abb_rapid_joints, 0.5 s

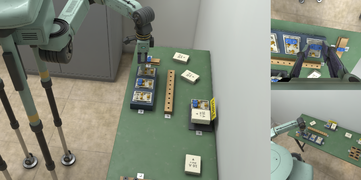R joints -78 102 78 128 -106 -92 -49, 585 76 86, 0 0 -100, 3 100 0, 39. Torso joints 611. Base. Camera 502 -1036 993, 3 72 -70, 100 -4 1
MoveAbsJ [-77.7,102.1,78.4,127.7,-106.5,-91.6,-49.5], vmax, fine, tool0;
g_MoveTo 39.4;
Set_torso [611.4];
Set_base [0.0,0.0,0.0];

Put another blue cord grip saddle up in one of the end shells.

MoveAbsJ [-77.4,101.6,79.1,128.1,-105.9,-91.1,-50.1], vmax, fine, tool0;
g_MoveTo 35.6;
Set_base [-0.2,0.0,0.0];
